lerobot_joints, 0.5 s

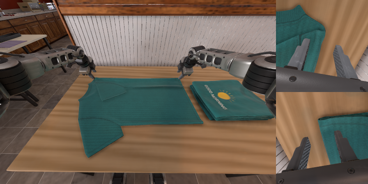R joints 87 27 -105 41 -86 54 -74, 688 -298 866, 41 0 -91, -91 0 -41, 45. L joints 86 29 -102 39 -87 55 -78, 687 317 869, 41 0 -91, 91 0 41, 45. Torso joints 379. Base. Head 0 45. Camera 121 0 1255, 71 0 -71, 0 -100 0
{"right_j1.pos": 87.0, "right_j2.pos": 27.2, "right_j3.pos": -104.5, "right_j4.pos": 40.8, "right_j5.pos": -86.0, "right_j6.pos": 54.0, "right_j7.pos": -74.4, "right_grip.pos": 41, "left_j1.pos": 86.3, "left_j2.pos": 28.5, "left_j3.pos": -101.8, "left_j4.pos": 39.2, "left_j5.pos": -86.8, "left_j6.pos": 55.2, "left_j7.pos": -77.9, "left_grip.pos": 40, "t1.pos": 379.4, "forward.pos": 0.0, "left.pos": 0.0, "turn_left.pos": 0.0, "pan.pos": 0.0, "tilt.pos": 45.0}

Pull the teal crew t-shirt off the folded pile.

{"right_j1.pos": 93.4, "right_j2.pos": 30.3, "right_j3.pos": -104.6, "right_j4.pos": 47.7, "right_j5.pos": -84.0, "right_j6.pos": 66.9, "right_j7.pos": -72.3, "right_grip.pos": 41, "left_j1.pos": 93.1, "left_j2.pos": 32.8, "left_j3.pos": -102.6, "left_j4.pos": 49.8, "left_j5.pos": -85.9, "left_j6.pos": 68.0, "left_j7.pos": -72.7, "left_grip.pos": 40, "t1.pos": 379.4, "forward.pos": -0.2, "left.pos": 0.0, "turn_left.pos": 0.0, "pan.pos": 0.0, "tilt.pos": 45.0}
